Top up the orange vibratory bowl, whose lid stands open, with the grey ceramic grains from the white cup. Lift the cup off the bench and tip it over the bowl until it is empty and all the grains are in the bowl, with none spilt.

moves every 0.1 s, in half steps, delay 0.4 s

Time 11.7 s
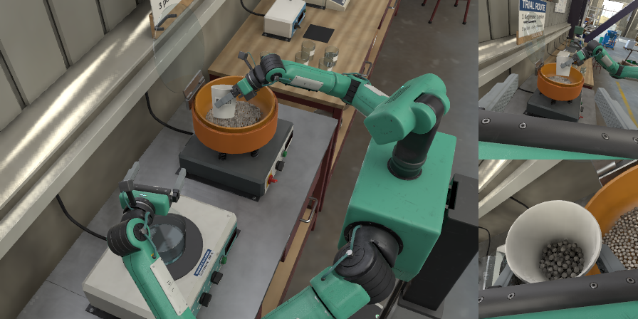C547 R479764557420559491528550582084e602775584 L446720444520509598598499480110e484774338

R499500513469518507500
R499500513471518508500
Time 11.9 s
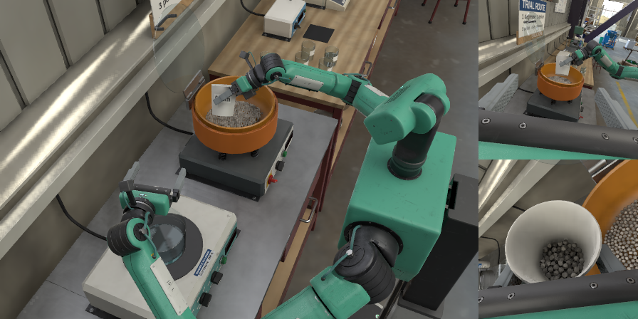C547 R479764559419558491533559573084e603776584 L446720444520509598598499480110e484774338

R500500511471518508500
R498500510469518507500
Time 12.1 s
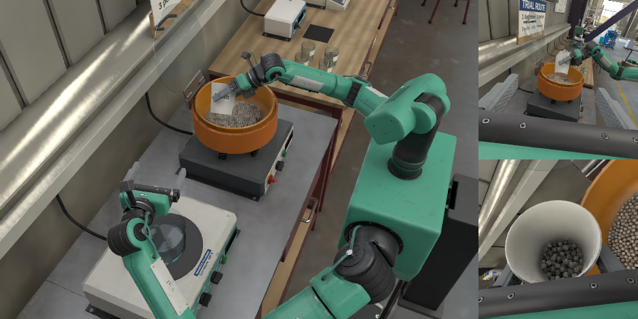C547 R478765561417555490538568563084e604778583 L446720444520509598598499480110e484774338

R498498510467516506500
R499498508467516508500
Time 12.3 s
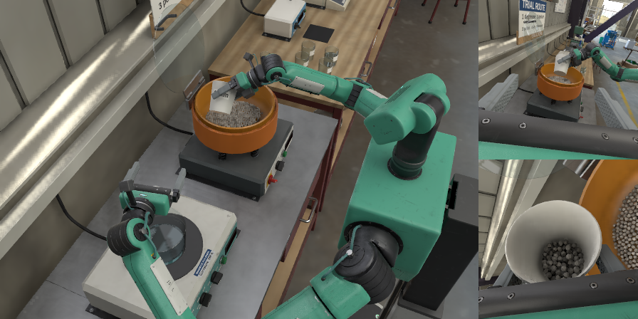C547 R478765562416553490540574555084e605780582 L446720444520509598598499480110e484774338

R501498509468514509500
R501496507468514509500
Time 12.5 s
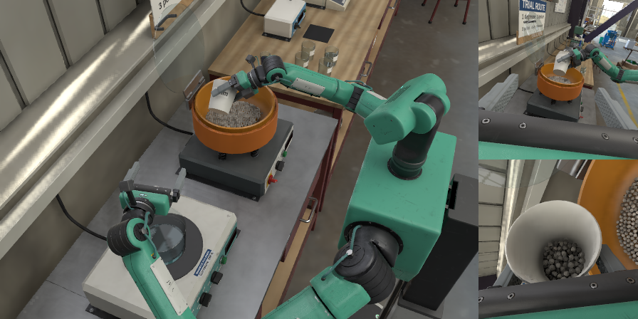C547 R477765564413548490541582540084e606783581 L446720444520509598598499480110e484774338

R500496506467514506500
R500496504467514506500
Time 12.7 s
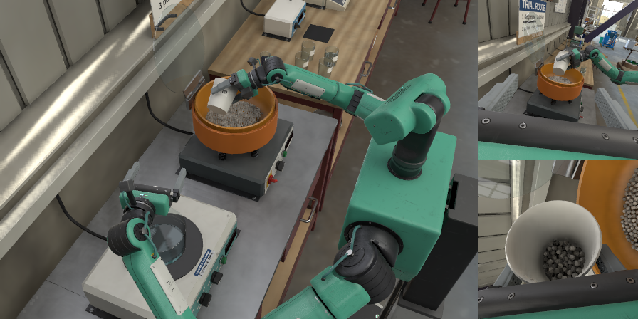C547 R477765564412546490541586531084e607785579 L446720444520509598598499480110e484774338

R500494504467512508500
R500494504467510508500
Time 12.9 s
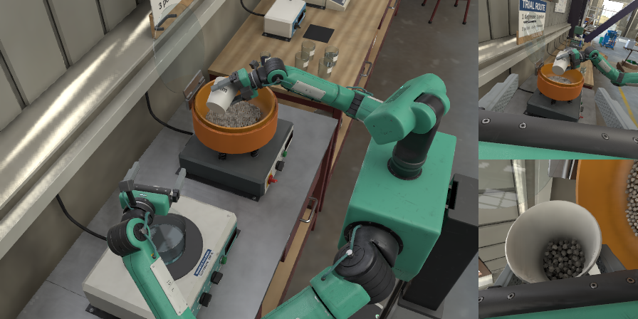C547 R477765566410542490540590517084e608788578 L446720444520509598598499480110e484774338

R500492504467510506500
R501494503469510507500
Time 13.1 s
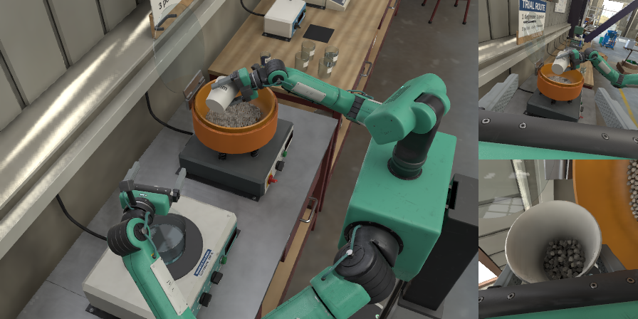C547 R477765567408537489538593500084e608791576 L447720444520509598598499480110e484774338

R502492501469510507500e494520482
R501492498469508507500
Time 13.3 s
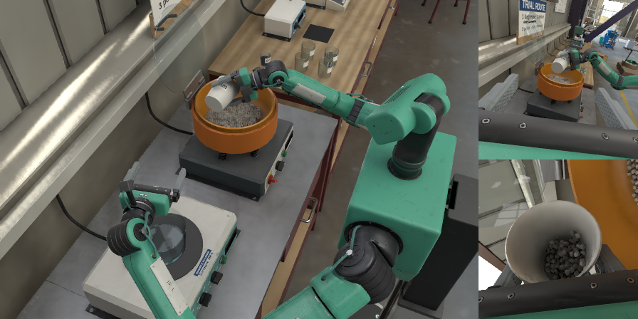C547 R476765567406534489535593487084e608794574 L446720444520509598598499480110e484774338

R502492501472506506500
R501492498470506505500
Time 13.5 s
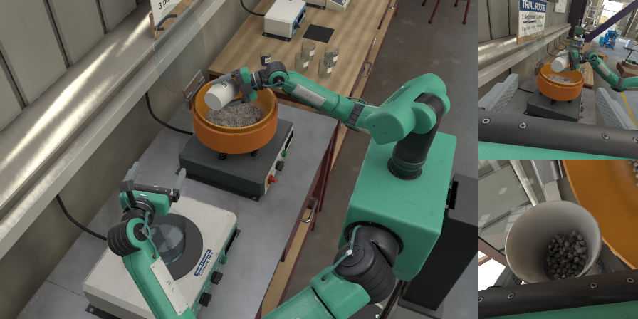C547 R476765568405530489532591474084e607797571 L446720444520509598598499480110e484774338

R503490499470508505500
R503492499471506503500
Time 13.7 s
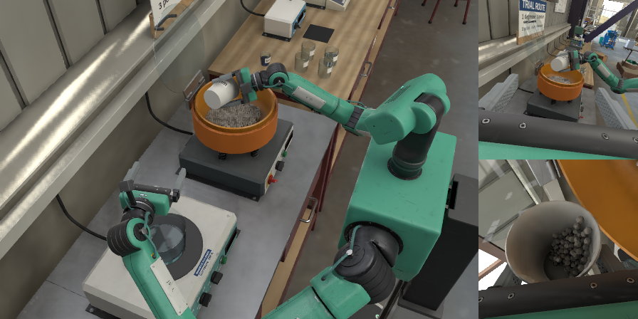C547 R476764568404526489529588462084e607799569 L446720444520509598598499480110e484774338

R503492499471506503500
R501494498469506502500
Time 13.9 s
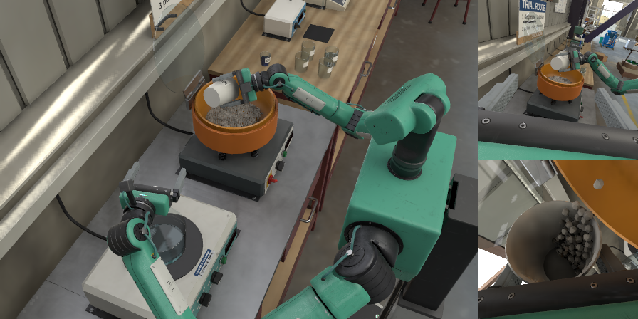C547 R476764568403523489526584452084e607802567 L446720444520509598598499480110e484774338

R503494499470506500500
R503494499470504499500
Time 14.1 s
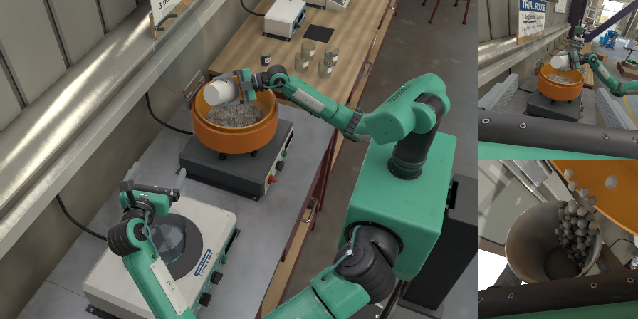C547 R476763568403520489523578442084e606804565 L446720444520509598598499480110e484774338

R503492499473504498500
R503494499481502499500
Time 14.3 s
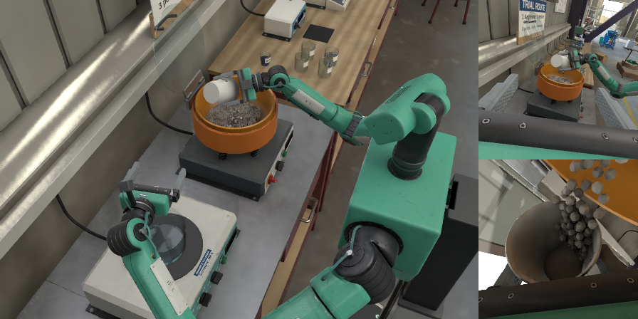C547 R476762568402519489521573435084e605806563 L446720443520509598598499480110e484774338

R503496499487502499506
hold
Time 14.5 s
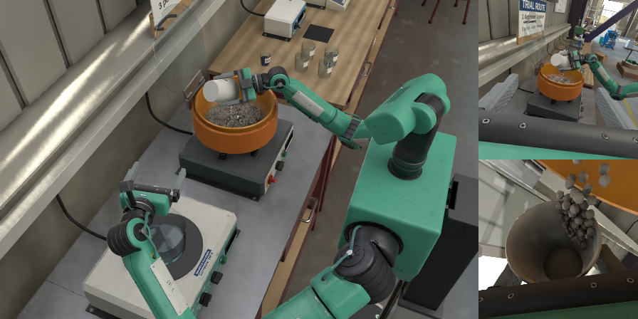C547 R476762568402516489519563425084e603808560 L446720444520509598598499480110e484774338

hold
hold
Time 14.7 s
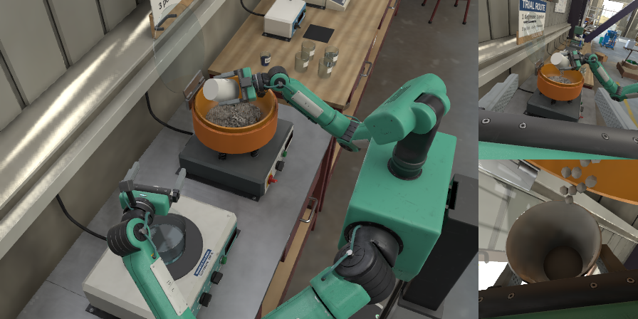C547 R476761568402516489518554418084e602809559 L446720443520509598598499480110e484774338

hold
hold
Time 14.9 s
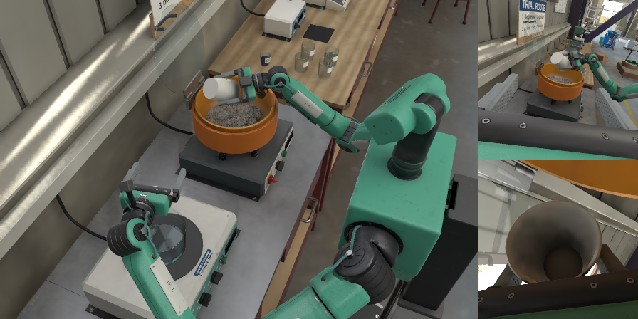C547 R476761568402516489518550415084e601810558 L446720443520509598598499480110e484774338

R502496479504498502500
R506494455511496500500
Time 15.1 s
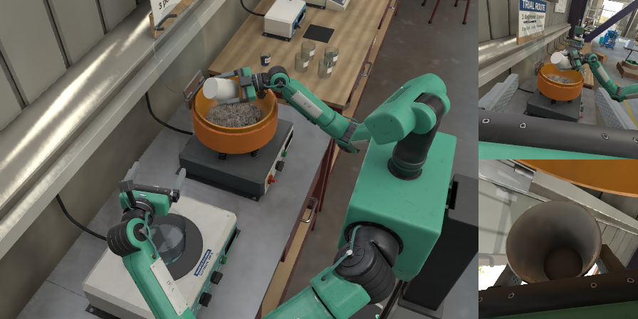C547 R476761568402516489518549415084e601810558 L446720443520509598598499480110e484774338

R511498431529486499500
R517502416548476498500e518478529
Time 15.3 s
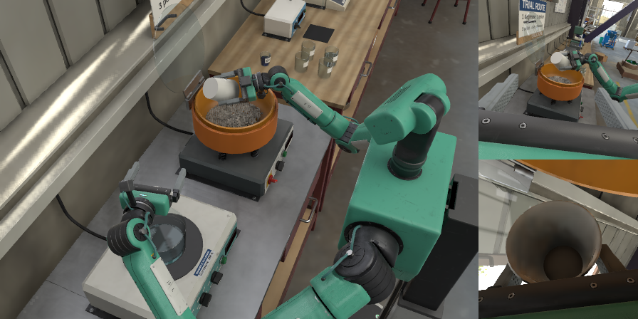C547 R476761568402516489518550415084e601810558 L446720443520509598598499480110e484774338

R523508417558472500500e526472537
R527514423559470503500e527470535
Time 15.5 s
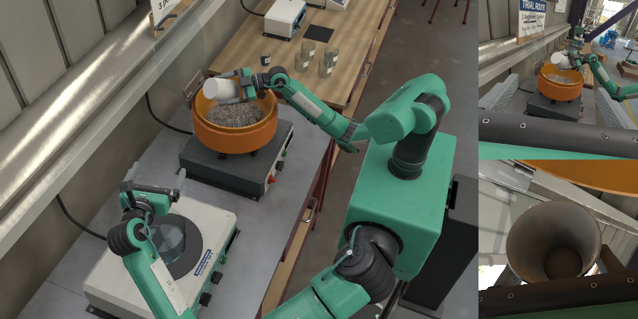C547 R476761567402516488518550416084e601810558 L446720444520509598598499480110e484774338

R531518424559468505500
R532520427559466505500
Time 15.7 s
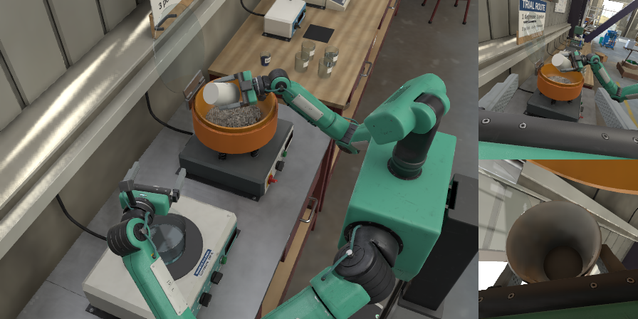C547 R476761560403518486522558422084e602810558 L446720443520509598598499480110e484774338

R532524427558464506500
R533526429555464508500
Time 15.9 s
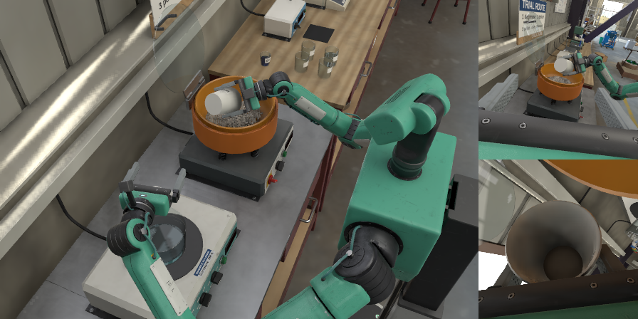C547 R479762550404522480529574439084e605807562 L446720443520509598598499480110e484774338

R533526429556464510500
R533528431556462512500
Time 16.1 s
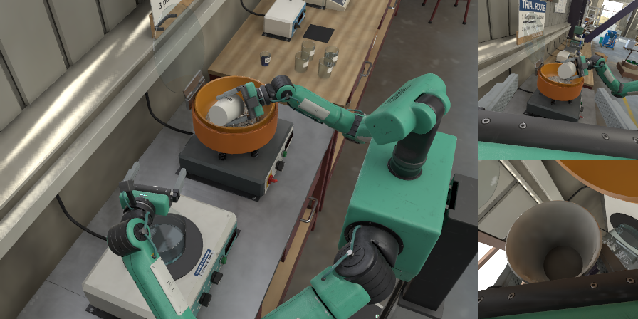C547 R482764542407525474534585460084e608804565 L446720444520509598598499480110e484774338

R534532434554462516500
R534534434552462515500
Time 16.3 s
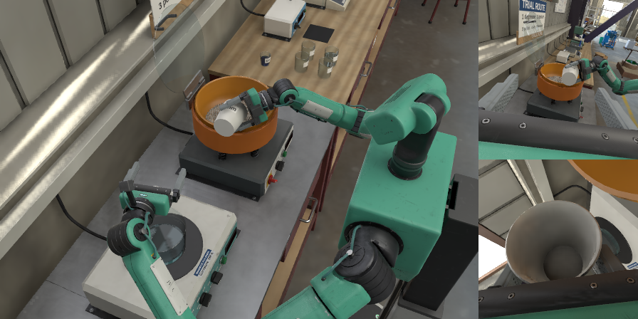C547 R485767534410530468536592485084e610801569 L446720443520509598598499480110e484774338

R532534433551460517500
R529534434551458519500
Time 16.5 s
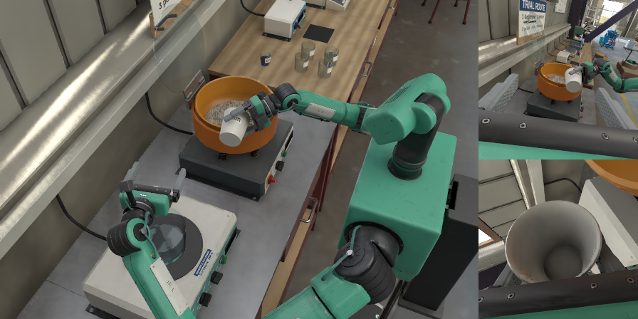C547 R488770527413534463533594509084e612798571 L446720443520509598598499480110e484774338

R528536436550458521500
R528538438548458520500
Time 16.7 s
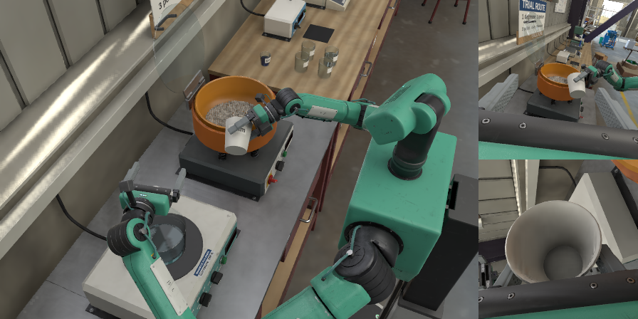C547 R491773520417537459525591533084e613796573 L446720443520509598598499480110e484774338

R527540440547456522500
R525540439545454521500e474490505
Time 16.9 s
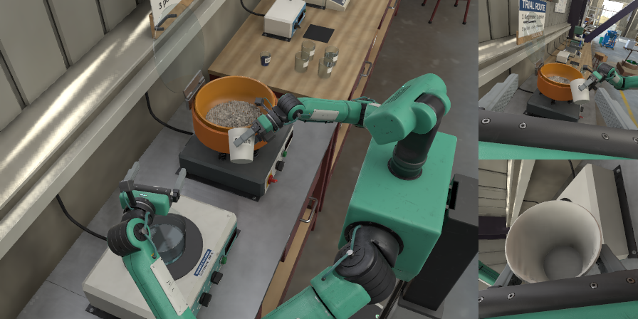C547 R495777512421541454513584553084e613794574 L446720443520509598598499480110e484774338

R522540440543454522500e471492503
R522542440544454525500
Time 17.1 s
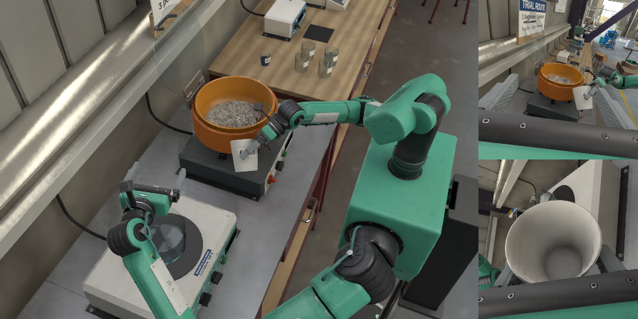C547 R497781505426545450498572569084e613793575 L446720443520509598598499480110e484774338

R522544442541454526500
R519546443540454525500
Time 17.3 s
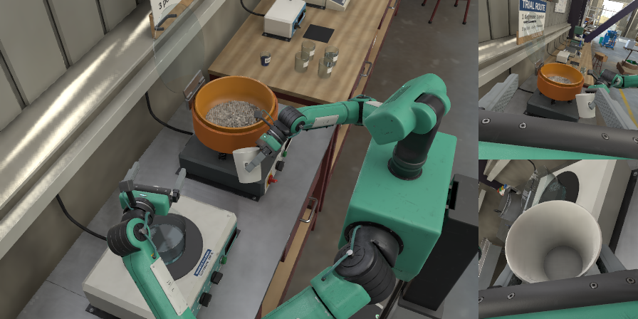C547 R500786499430548447480558579084e611792575 L446720443520509598598499480110e484774338

R516554435536456523500
R514564428528464520500
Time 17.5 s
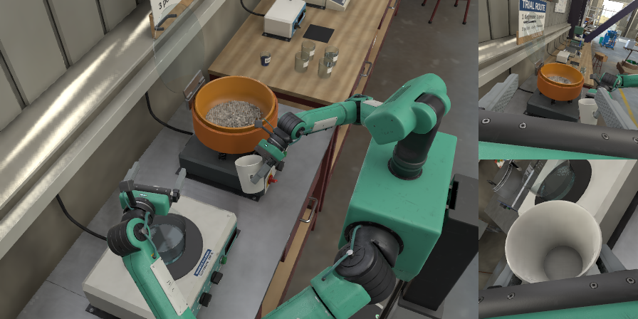C547 R502791492436552444462542582084e608791576 L446720443520509598598499480110e484774338

R510570424516478513500
R506578422
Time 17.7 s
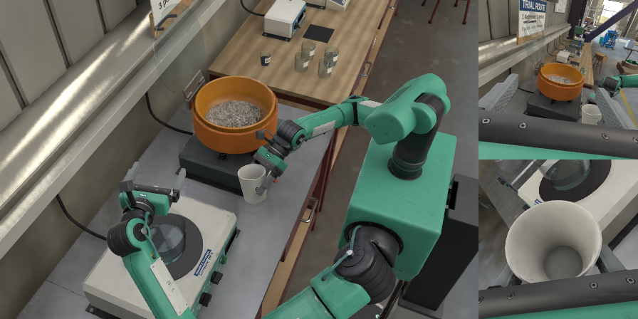C547 R504796486441555442445525580084e605792575 L446720443520509598598499480110e484774338

R499582424
R493584428e485556437
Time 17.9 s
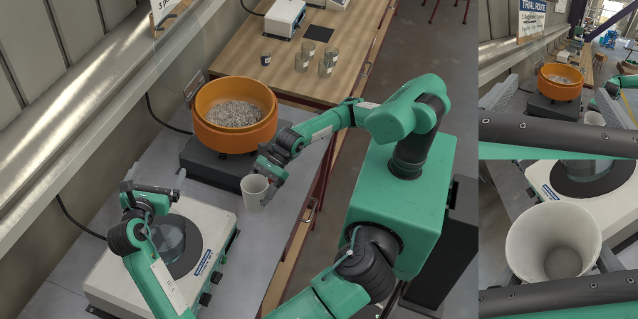C547 R506802479446559440431509571084e601793573 L446720443520509598598499480110e484774338

R487584436e485548442
R484584444e489542443
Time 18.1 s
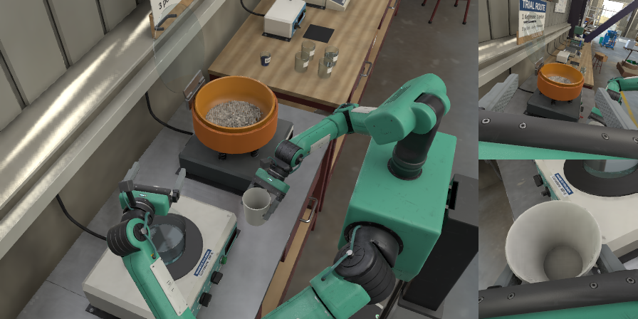C547 R506807473448560439425501566084e598798569 L446720443520509598598499480110e484774338

R483576456e491532453
R485566468
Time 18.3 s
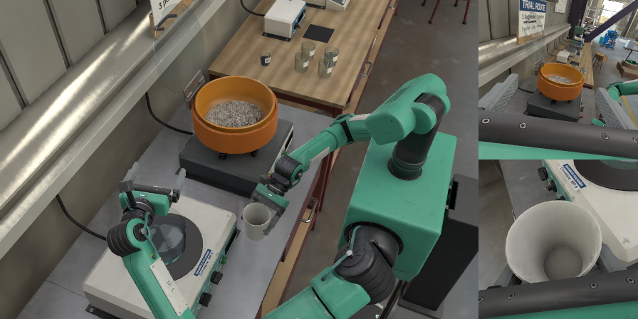C547 R506819462448560439423500564084e597806561 L446720443520509598598499480110e484774338

R489556480
R493542491
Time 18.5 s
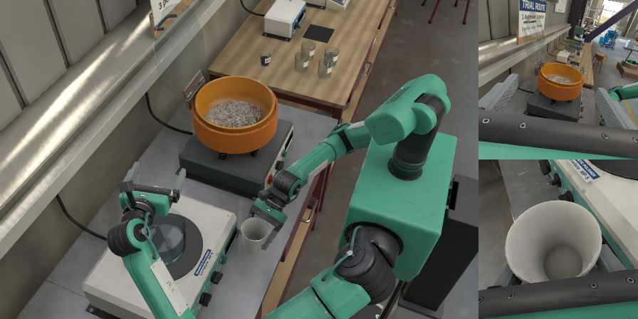C547 R505826457448560439424500564084e595811555 L446720443520509598598499480110e484774338

R497526497
R501514498
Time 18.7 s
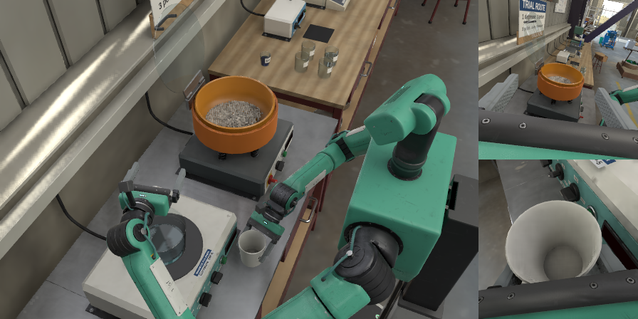C547 R502837450448560439424500565084e595815550 L446720443520509598598499480110e484774338

R502506501
R504500502
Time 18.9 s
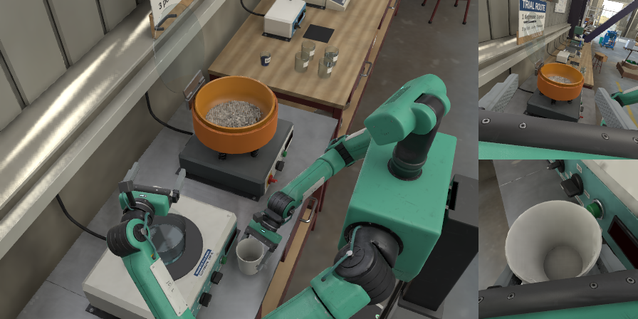C547 R501842447448560439424500564084e594817546 L446720443520509598598499480110e484774338

hold
hold
